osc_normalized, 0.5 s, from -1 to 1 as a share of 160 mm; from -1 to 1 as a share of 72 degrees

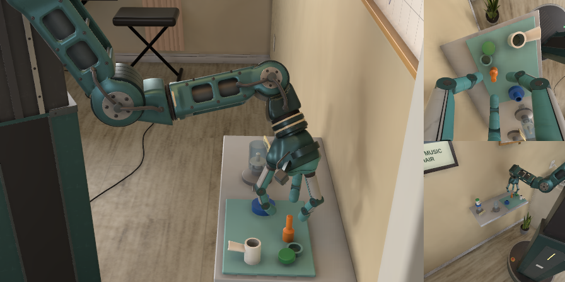R 294 407 82, 0 0 -100, -98 -20 0, 50, tips 0 -33 152, 29 17 153, -29 17 152. Base. Camera 979 -113 702, -77 40 -49, 46 89 -1

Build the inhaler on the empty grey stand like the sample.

[0.011, 0.002, -0.117, 0.000, 0.000, 0.000, 0.60, 0.000, 0.067, 0.003, -0.066, -0.041, 0.000, 0.059, -0.035, 0.004, 0.000, 0.000, 0.000]
